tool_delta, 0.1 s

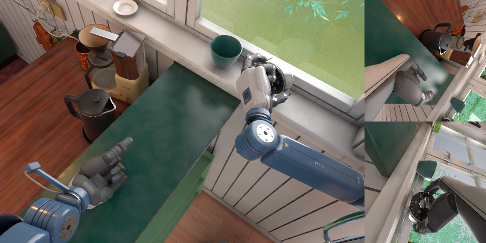R 319 673 547, 75 26 61, -59 -18 79, 106, tips 21 4 177, 34 132 178, 9 131 178, -14 60 80, -31 59 72. L -125 727 332, 66 2 75, 29 -93 -24, 23, tips 22 -35 176, 21 -98 178, 9 -61 106, -14 -57 94, -30 -55 85. Camera 1968, 5 87 49, 100 -5 0

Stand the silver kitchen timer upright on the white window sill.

R505499501500500500486t501530499i499485501m500487499r500500500l501500500 L500500500500500500501t500501501i499501499m500500500r500500500l500500500
